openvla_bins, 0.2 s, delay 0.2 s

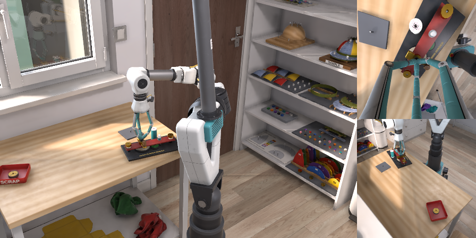R -178 84 1890, -1 87 48, 40 45 -80, 0, tips 0 -5 200, 6 3 200, -4 3 200. Base. Camera 1854, 1 -87 -49

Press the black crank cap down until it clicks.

128 130 129 128 128 128 53 128 141 121 112 118 118 144 119 118 128 128 128
